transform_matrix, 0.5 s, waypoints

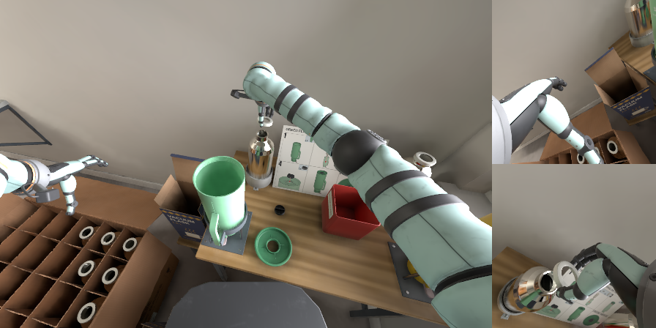R 658 -67 354, -1 0 -100, 88 -47 0, 43, tips 13 8 104, 17 64 105, 3 64 105. L 358 393 354, 0 0 -100, -100 0 0, 81, tips 13 31 89, 18 -110 90, 3 -111 91. Base. Head 0 45. Camera 106 2 735, 66 0 -75, 0 -100 0
right matrix: 0.474 0.881 -0.006 0.658 0.881 -0.474 0.000 -0.067 -0.003 -0.005 -1.000 0.354; gripper: 0.043; thumb: 0.013 0.008 0.104; index: 0.017 0.064 0.105; middle: 0.003 0.064 0.105
left matrix: 0.000 -1.000 -0.001 0.358 -1.000 0.000 -0.002 0.393 0.002 0.001 -1.000 0.354; gripper: 0.081; thumb: 0.013 0.031 0.089; index: 0.018 -0.110 0.090; middle: 0.003 -0.111 0.091
base: 0.000 0.000 0.000
head: 0.001 0.786

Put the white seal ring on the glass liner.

right matrix: 0.474 0.880 0.006 0.661 0.880 -0.473 -0.044 -0.065 -0.035 0.026 -0.999 0.312; gripper: 0.040; thumb: 0.013 0.010 0.104; index: 0.017 0.063 0.105; middle: 0.003 0.063 0.105
